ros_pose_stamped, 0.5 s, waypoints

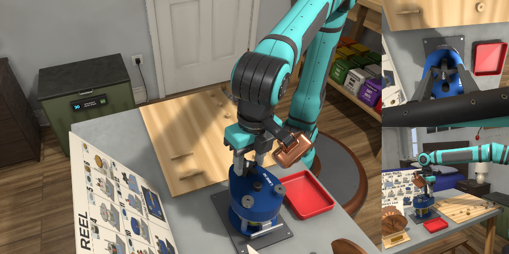R 502 333 1004, 0 1 -100, -99 -16 0, 47. Camera 750 708 1510, -22 -71 -66, -94 34 -4
pose: {position: {x: 0.5018, y: 0.3330, z: 1.0040}, orientation: {x: -0.760, y: 0.650, z: 0.002, w: 0.002}}
gripper: {position: 0.0467}

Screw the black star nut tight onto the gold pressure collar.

pose: {position: {x: 0.5041, y: 0.3361, z: 1.0045}, orientation: {x: -0.218, y: 0.976, z: -0.001, w: 0.002}}
gripper: {position: 0.0377}
